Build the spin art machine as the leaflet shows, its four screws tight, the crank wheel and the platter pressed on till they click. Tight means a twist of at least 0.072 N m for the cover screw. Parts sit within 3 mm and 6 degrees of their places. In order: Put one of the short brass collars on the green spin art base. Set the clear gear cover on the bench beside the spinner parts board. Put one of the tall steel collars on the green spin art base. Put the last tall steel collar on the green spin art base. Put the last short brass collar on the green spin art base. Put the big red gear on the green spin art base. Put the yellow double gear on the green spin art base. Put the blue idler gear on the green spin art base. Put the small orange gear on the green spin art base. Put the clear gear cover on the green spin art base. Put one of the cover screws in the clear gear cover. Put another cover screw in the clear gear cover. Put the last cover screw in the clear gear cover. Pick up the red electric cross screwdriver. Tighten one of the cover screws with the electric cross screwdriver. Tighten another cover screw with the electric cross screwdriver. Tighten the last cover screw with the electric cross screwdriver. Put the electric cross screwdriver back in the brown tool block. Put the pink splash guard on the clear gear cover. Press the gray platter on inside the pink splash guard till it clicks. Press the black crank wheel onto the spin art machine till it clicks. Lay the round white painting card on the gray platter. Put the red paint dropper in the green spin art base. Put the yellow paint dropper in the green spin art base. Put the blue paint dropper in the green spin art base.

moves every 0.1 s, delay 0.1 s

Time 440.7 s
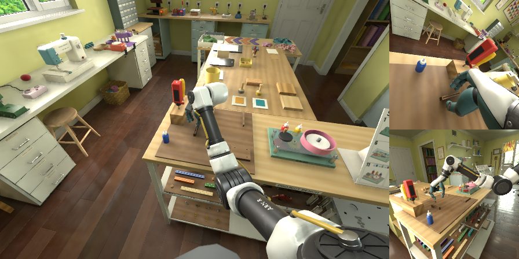C543 R499627395501600500438500579033t515523625i524571625m506571625r490540566l478539559e529612307 E477542

R446499487500484501500
R448499487500485501500
R453500488500486500500
R466499491500490500500
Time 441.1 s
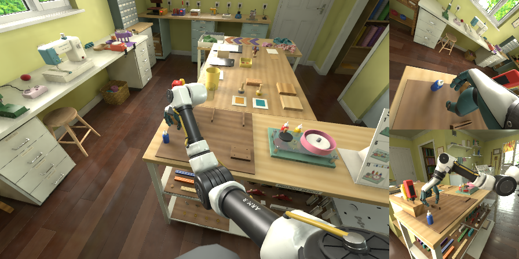C543 R477628390500600500422500563033t515523625i524571625m506571625r490540566l478539559e515609306 E477542

R479499494500494500500
R489498496500497501500
R493498497500498501500
R496498498
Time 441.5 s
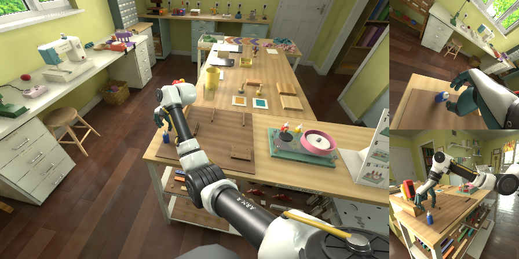C543 R469628389500600500417500556033t515523625i524571625m506571625r490540566l478539559e509606305 E477542

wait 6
R500499499
hold
hold
hold
R500509499
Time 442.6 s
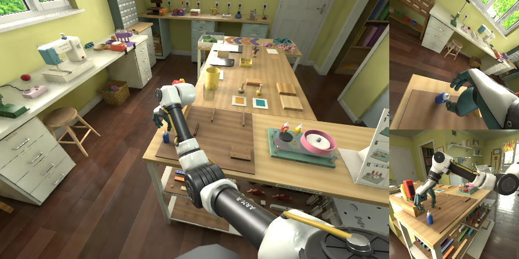C543 R469628389500600500417500555033t515523625i524571625m506571625r490540566l478539559e509606305 E477542

R500519498
R500521498
R500514499
R500507499
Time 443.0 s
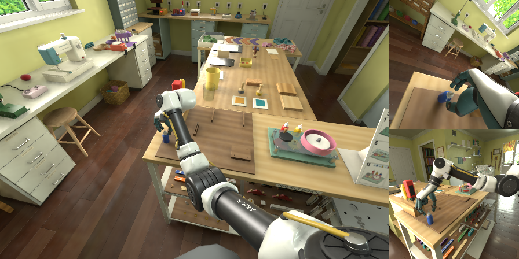C543 R469634389500600500417500555033t515523625i524571625m506571625r490540566l478539559e510608304 E477542

hold
hold
hold
Rt500507500i500495500m500495500
hold
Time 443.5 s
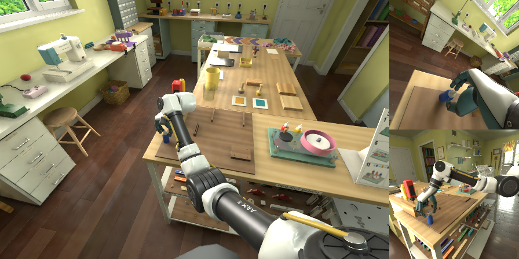C543 R469637389500600500417500555033t515523625i524571625m506571625r490540566l478539559e510608303 E477542

Rt500506500i500495500m500495500
Rt500505500i500495500m500495500
Rt500504500i500495500m500495500
Rt500505500i500495500m500495500
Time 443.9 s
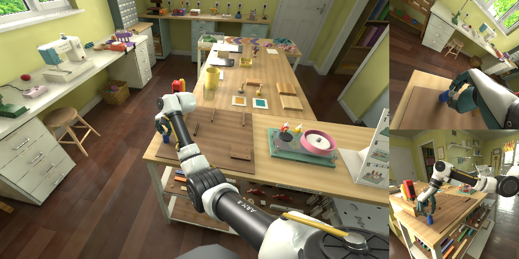C543 R469637389500600500417500555018t515531625i524564626m506564625r490540566l478539559e510608303 E477542

Rt500505500i500494500m500495500
Rt500501500i500499500m500495500
Rt500504499i500498499m500499499
Rt501510497i499496498m500497498r500500499l501500499
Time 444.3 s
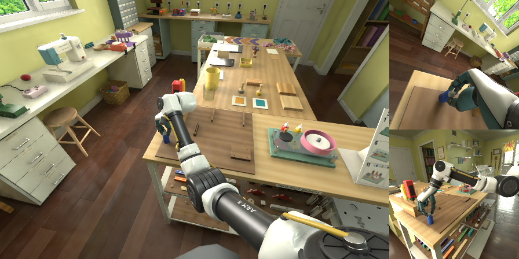C543 R469637389499600500417500555013t515532625i524561626m506560626r490540566l478539559e510608304 E477542

Rt501513496i499494498m500496498r500500497l501500497
hold
Rm500495498r500500497l501500497
Rr500500497
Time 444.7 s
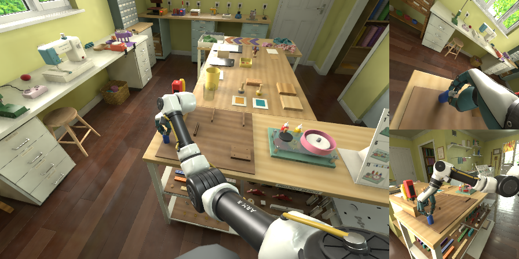C543 R469637389499600500417500555011t515535624i524560625m506560626r490540563l479539557e510608304 E477542

R500496498m499494497l500500498
R500491499r500500497l500500498
R499481499
R499473499t502511496i498493498m500495498r500501497l500501498
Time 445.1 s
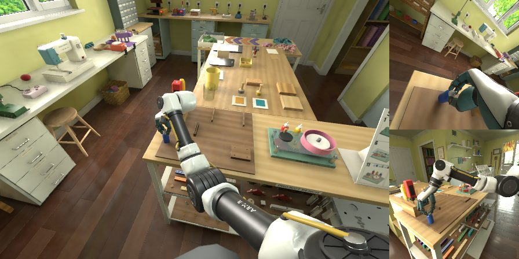C543 R469635389499600500417500555010t515535624i524561625m506559625r490540560l479540554e510608304 E477542

R499479498t502512496l500501498
hold
Rr500501499l500501499
hold
hold
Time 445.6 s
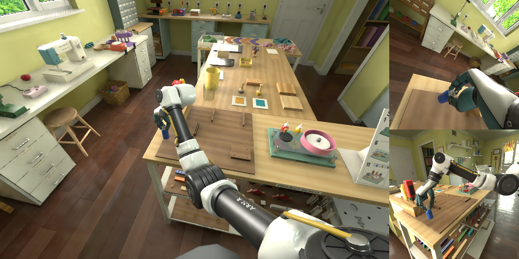C543 R469629389500600500417500555010t515535624i524561626m506559625r490541557l478541552e509606305 E477542

Ri499492497r499501499 B501496500
B502486500
B504475500
B505471500
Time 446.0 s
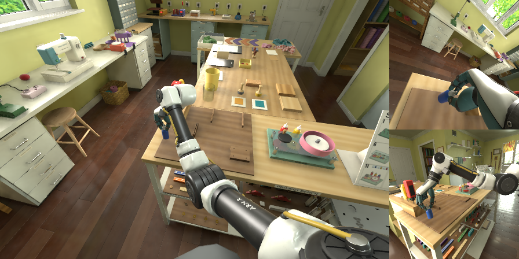C543 R470628389500600500417500555010t515535624i524561625m506559625r490542556l478541551e510606306 E477542

R505499502r500501499 B504477500
Ri498492498
Rt501513496m500495498
hold
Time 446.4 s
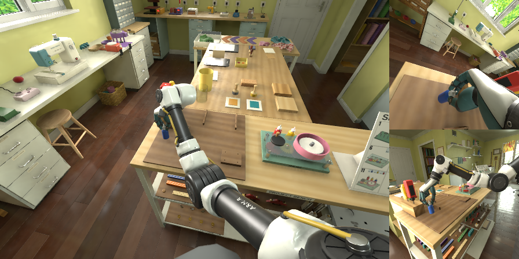C544 R468629388499600499417499556010t515535624i524561626m506559625r490543556l478541551e506606303 E477542

Ri498491497
Rt502513496
R506500503500500500500
hold
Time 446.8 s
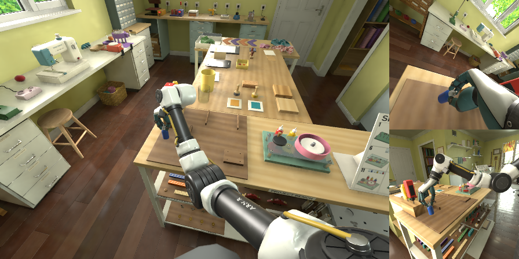C543 R469629389500600500417500555010t514535624i524561626m506559625r490543556l478541551e510606306 E477542

hold
hold
hold
R500475498
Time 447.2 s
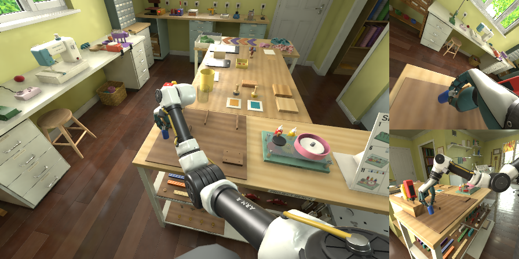C543 R469629389500600500417500555010t514535624i524561626m506559625r490543556l478541551e509606305 E477542

R504455499500501500500
R513454500501504500500
R523472499500508500500
R534484499500513500500
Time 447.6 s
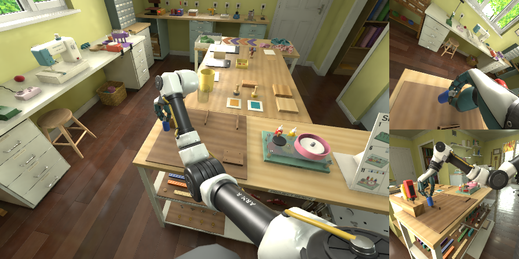C543 R472615389500600501419500558010t515535624i524561626m506559625r490543556l478541551e509602308 E477542

R540493499499517500500
R544498499499519500500
R546498499500519500500
R548498499500519499500
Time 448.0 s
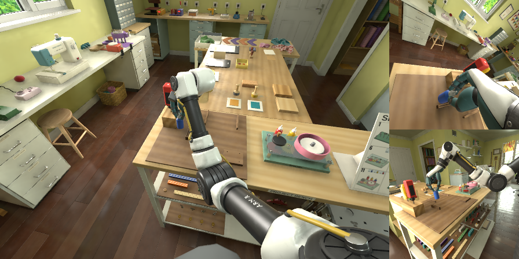C543 R489612389499600500436500576010t515535624i524561626m506559625r490543556l478541551e517607308 E477542

R548498499500519499500
R548498499500519500500
R548498499500519500500
R548498499500518499500
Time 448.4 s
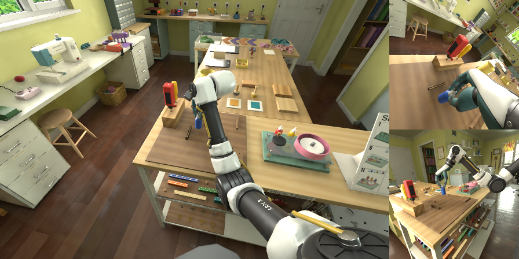C543 R510612389499600500459499591010t515535624i524561626m506559625r490543556l478541551e530613306 E477542

R548498499500519499500
R547498499500519500500
R547498499500519500500
R548498499500519499500
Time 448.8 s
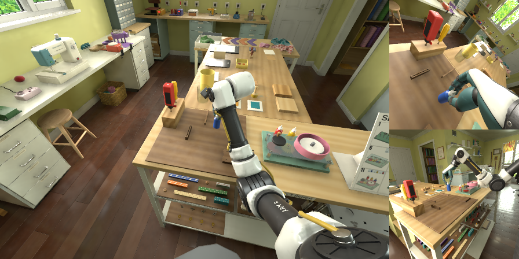C543 R530612389500600500485500599010t515535624i524561626m506559625r490543556l478541551e545614305 E477542

R548498499500519499500
R547498499500519500500
R548498499500519500500
R548498499500519500500
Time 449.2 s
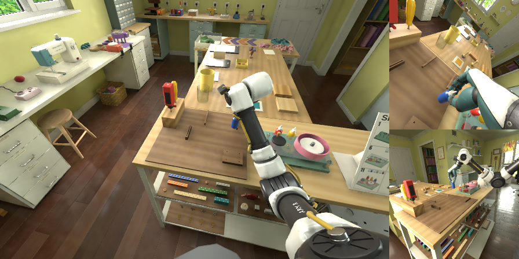C543 R550612389500600500513500599010t515535624i524561626m506559625r490543556l478541551e562613303 E477542

R548498499500519499500
R548498499500519499500
R547497499500519500500
R547498499500519500500
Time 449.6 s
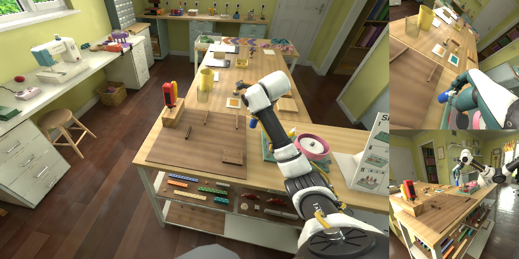C543 R570612389500600500539500592010t515535624i524561626m506559625r490543556l478541551e577607300 E477542

R548498499500519499500
R548498499500519499500
R547497500500519500500
R547497500500519500500
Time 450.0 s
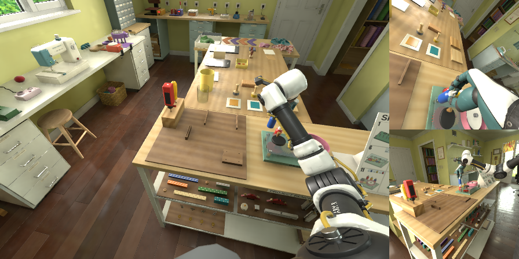C543 R591612389500600500563500578010t515535624i524560626m506559625r490543556l478541551e588600298 E477542

R548498499501519499500
R547498499501519499500
R547498499500519499500
R547497499500519499500
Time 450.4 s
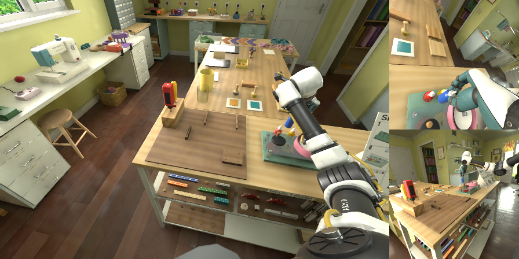C543 R611612389500600500582500557010t515535624i524561626m506559625r490543556l478541551e592594298 E477542

R545499499500518499500
R539503499500517500500i499490497
R529510499500514500500
R518526499500508499500
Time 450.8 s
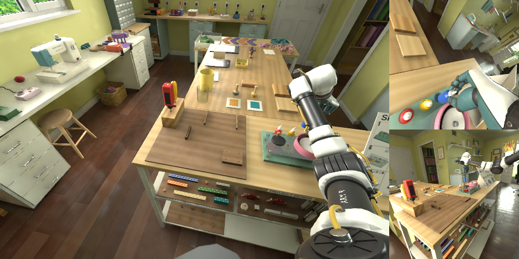C543 R629613389499600500594501535009t514535624i524560626m506559625r490543556l478541551e590591303 E477542

R509539499
R503538498
R501527498
R499513498
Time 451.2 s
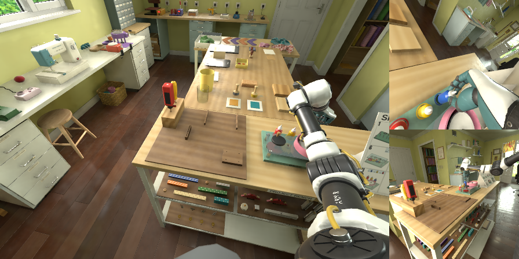C543 R633628389500600500595500530009t514535624i525560626m506559625r490543556l478541551e587593304 E477542

R498503498
hold
hold
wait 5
R498500497501500495500
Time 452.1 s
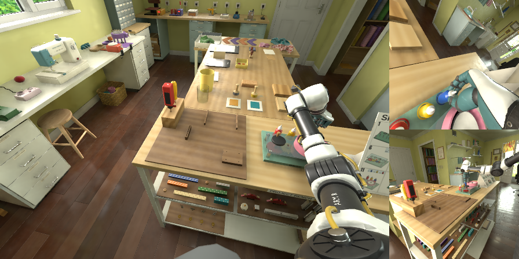C543 R633630389500600500595500531009t514535624i525560626m506559625r490543556l478541551e587595303 E477542

R498502496501500491500i497490496m500496499
R498502496501500493500
hold
hold
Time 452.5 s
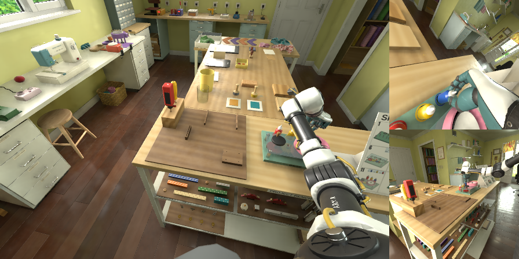C543 R633631388509600501595492531009t514535624i524560625m506559625r490543556l478541551e586598301 E477542

hold
hold
R501502499499500500500
R501506499497500500500
R500507499
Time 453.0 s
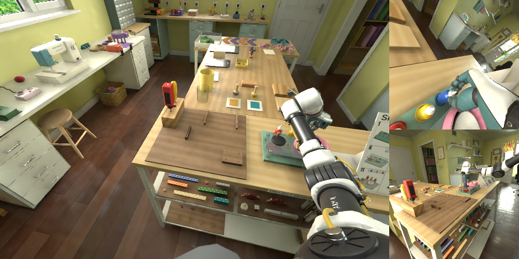C543 R633632388509600500595492530009t514535624i524560625m506559625r490543556l478541551e586598301 E477542

R499505499
R500505498
R500505497
hold
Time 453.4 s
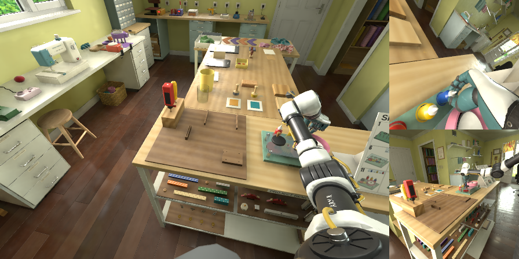C543 R634636388509600498595492531009t514535624i524560625m506559625r490543556l478541551e584598303 E477542

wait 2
Rt501507498i499495498m500498499
Rt500499500i500499500m500499500
Rt500498500i500502500m500502500
Rt500496500i500504500m500505500
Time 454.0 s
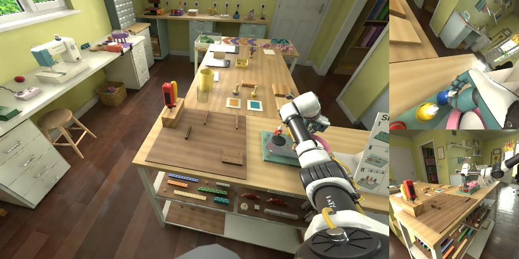C543 R634636388509600498595492531012t514533624i524561626m506559625r490543556l478541551e584598303 E477542

Rt500492500i500508500m500509500r500499502l500499502
Rr500497503l500499504
Rt501496500i500503500r500498506l500499503
Rr500499504l501499505
